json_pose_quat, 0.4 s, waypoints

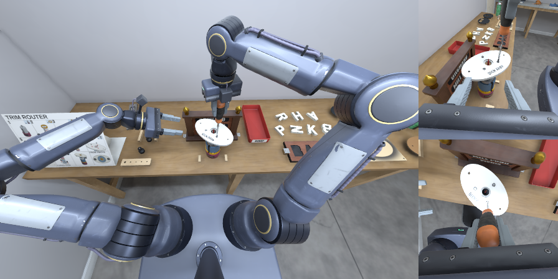R 399 -60 370, 0 0 -100, 25 -97 0, 29. L 407 102 290, 16 -87 -47, -98 -18 -1, 60. Base. Head -3 56. Camera 43 -3 728, 55 -3 -83, -6 -100 0
{"right": {"position": [0.399, -0.060, 0.370], "rotation": [0.001, 0.992, 0.124, 0.001], "gripper": 0.029}, "left": {"position": [0.407, 0.102, 0.290], "rotation": [0.328, 0.657, -0.551, 0.397], "gripper": 0.060}, "base": [0.000, 0.000, 0.000], "head": [-0.056, 0.983]}

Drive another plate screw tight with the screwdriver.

{"right": {"position": [0.398, -0.059, 0.367], "rotation": [0.000, 0.968, -0.250, 0.001], "gripper": 0.000}, "left": {"position": [0.406, 0.102, 0.290]}}
